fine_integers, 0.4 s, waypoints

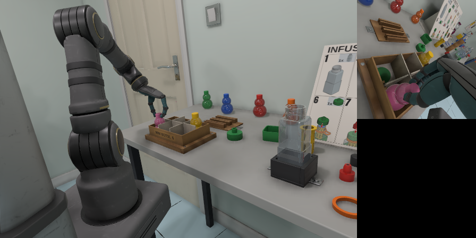R 407 34 94, 0 0 -100, 2 -100 0, 18, tips 13 22 105, 18 52 106, 3 53 106. Base. Camera -290 -384 314, 86 42 -29, 40 -91 -13
40659,3411,9394,-31375,-351,4,1813,1322,2179,10470,1777,5208,10642,321,5297,10560,0,0,0

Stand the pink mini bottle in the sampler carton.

40712,3329,9959,-31376,-352,1,2759,1339,1589,10470,1772,5999,10597,298,5966,10560,14,-22,-8
